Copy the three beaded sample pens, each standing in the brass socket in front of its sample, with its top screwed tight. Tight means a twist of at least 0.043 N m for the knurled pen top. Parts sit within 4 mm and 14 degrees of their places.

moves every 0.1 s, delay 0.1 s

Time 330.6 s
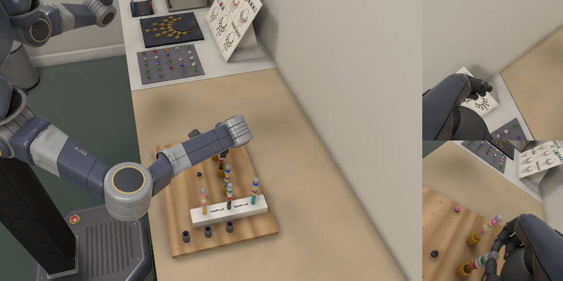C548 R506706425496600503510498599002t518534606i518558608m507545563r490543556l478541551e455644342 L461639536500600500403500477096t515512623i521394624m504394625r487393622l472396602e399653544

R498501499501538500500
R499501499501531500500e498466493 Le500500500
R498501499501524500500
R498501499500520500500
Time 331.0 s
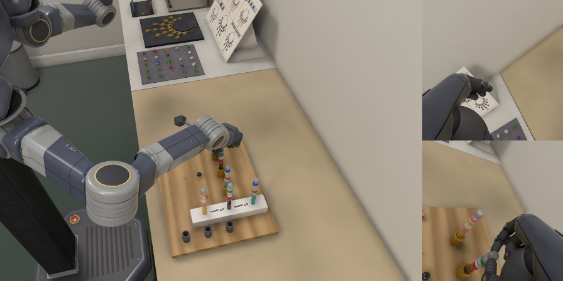C548 R506706425498600505552497585002t518534606i518558608m507545563r490543556l478541551e453633338 L462639536500600500403500477096t515512623i521394624m504394625r487393622l472396602e399653544

R498501499500519500500
R499501499500519500500e507460523
R498501498500519500500
R498501499500520500500
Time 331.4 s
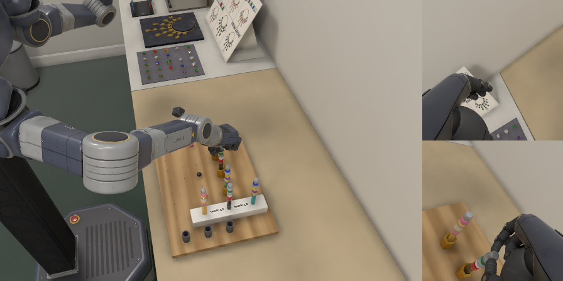C548 R506706424499600505574497567002t518534606i518558608m507545563r490543556l478541551e455617343 L462639536500600500403500477096t515512623i521394624m504394625r487393622l472396602e399653544

R498501499500522500500
R498501499500522500500e505511505
R499501498500522500500
R499501499500528500500e508512512
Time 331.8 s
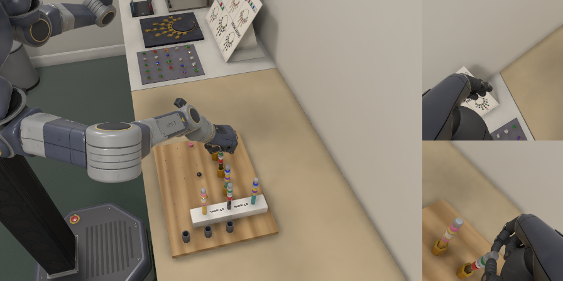C548 R506706424501600506593497536002t518534606i518558608m507545563r490543556l478541551e457616347 L462639536500600500403500477096t515512623i521394624m504394625r487393622l472396602e399653544

R499501499500540500500e513513525
R498501499499550500500
R498501499499553500500e516516544
R498501500499553500500e513514548
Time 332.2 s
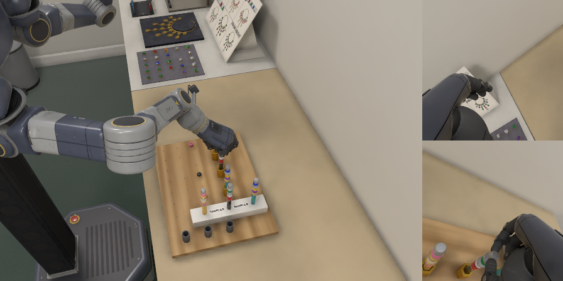C548 R506706424504600504597498477002t518534606i518558608m507545563r490543556l478541551e461620356 L462639536500600500403500477096t515512623i521394624m504394625r487393622l472396602e399653544

R498501500499553500500
R497501499499553500500e506521546
R497501499500553500500
R497501500500553500500e499521542
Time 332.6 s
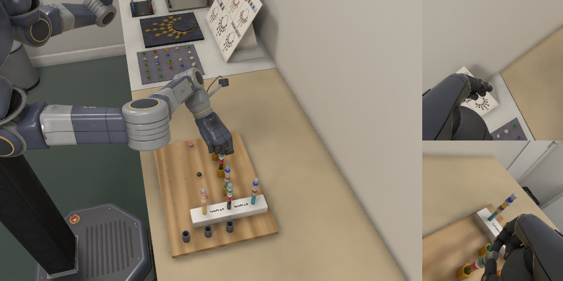C548 R505706424505600500551497414002t518534606i518558608m507545563r490543556l478541551e465628376 L462639536500600500403500477096t515512623i521394624m504394625r487393622l472396602e399653544

R497501500500552501500
R498501500500548501500
R498501499500540501500
R497501499500528500500
